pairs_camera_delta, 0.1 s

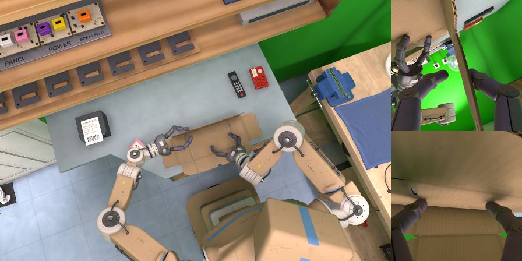R 122 50 1217, -47 -46 76, -81 57 -16, 87, tips 0 -52 146, 0 51 147. L -34 16 1119, 87 -40 29, -35 -91 -21, 25, tips 0 22 147, 0 -20 147. Base. Camera 2087, 1 -25 -97

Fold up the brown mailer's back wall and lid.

R: position x=+1 y=+3 z=+8 rotation rx=-0.7 ry=+0.8 rz=-0.1 grip=-3 thumb thumb_x=+0 thumb_y=+2 thumb_z=+0 index index_x=+0 index_y=-2 index_z=+1 | L: position x=+6 y=+28 z=+4 rotation rx=+9.9 ry=-7.2 rz=+6.0 grip=-4 thumb thumb_x=+0 thumb_y=-4 thumb_z=-2 index index_x=+0 index_y=+0 index_z=+0 | base forward=+0 left=+0 turn_left=+0.0
